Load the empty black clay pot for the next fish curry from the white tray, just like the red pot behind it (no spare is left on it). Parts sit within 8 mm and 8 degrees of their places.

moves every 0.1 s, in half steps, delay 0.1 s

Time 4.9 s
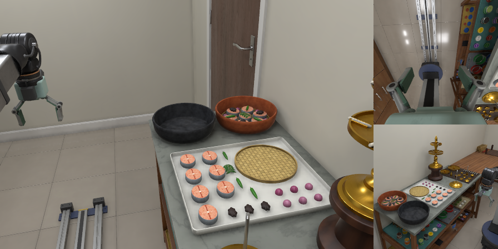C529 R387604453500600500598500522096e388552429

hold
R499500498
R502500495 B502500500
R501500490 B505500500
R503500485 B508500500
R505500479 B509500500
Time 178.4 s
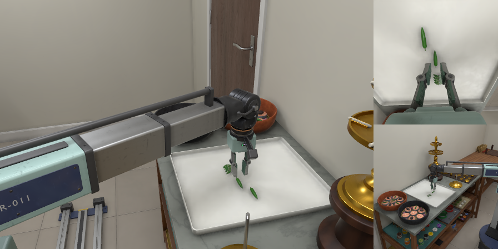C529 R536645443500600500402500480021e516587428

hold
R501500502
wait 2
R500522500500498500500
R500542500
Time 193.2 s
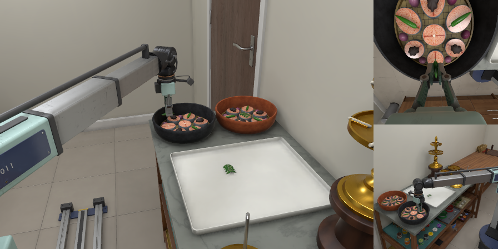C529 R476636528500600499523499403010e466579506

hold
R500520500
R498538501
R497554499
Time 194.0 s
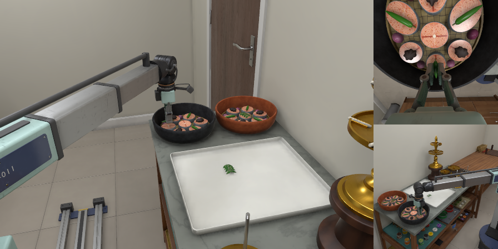C529 R476645528500600500522500402010e466588505

R500514500
R500508500
R500504500500500500507
hold
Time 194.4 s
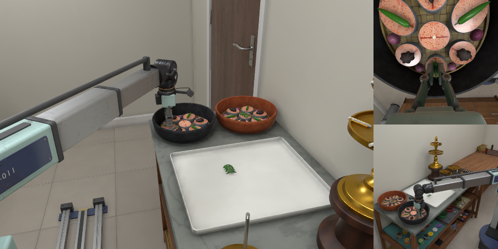C529 R476648528500600500522500402010e466590505

hold
hold
hold
hold
R500480500
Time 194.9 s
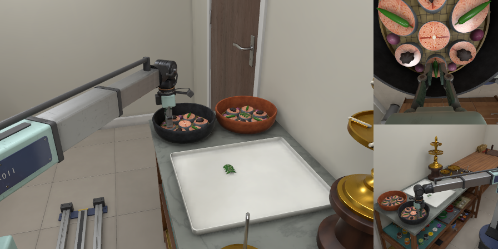C529 R476648528500600500522500402017e466590505

R502460499
R510438493
R525428482
R551438464
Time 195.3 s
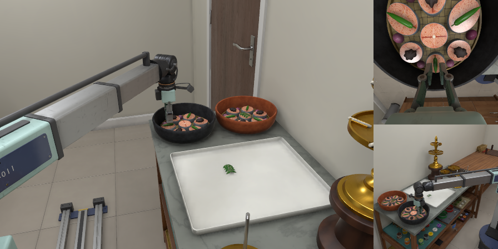C529 R477641528500600500522500402017e467585505

R575454446
R595476428
R606490423
R608496419
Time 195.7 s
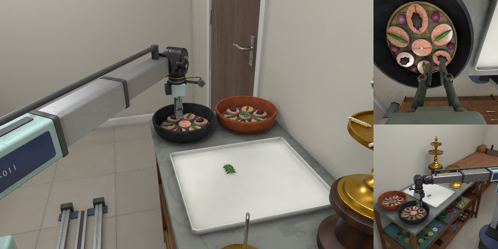C529 R489634519500600500522500402017e476578498

R610498418
R610500418499502498500
R611502420
R606504423
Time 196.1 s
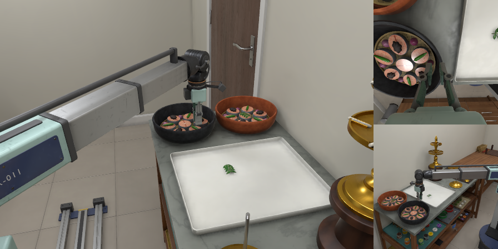C529 R507634505500600500522500402017e492577486

R598508429
R578510442
R555510459500502500500
R532506476
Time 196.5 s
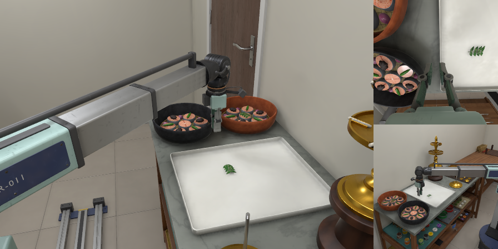C529 R523635494500600500521500402017e506578475

hold
hold
R500502500
hold
hold
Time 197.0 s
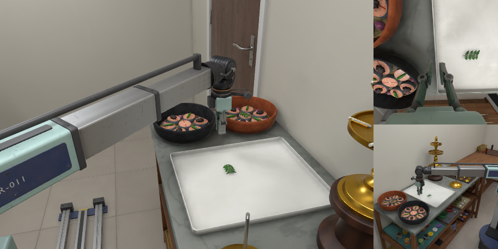C529 R526635492500600500520500402017e510579472

hold
R495524498500498500500
R490552499
R490580499
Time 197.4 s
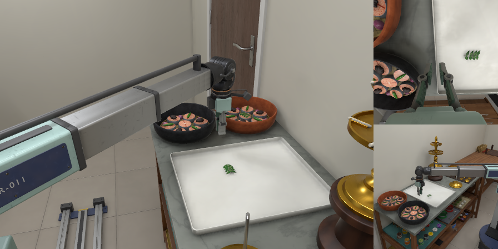C529 R525639492500600500521500402017e509582472

R496588500500498500500
R500576500
R500558500
R500536500
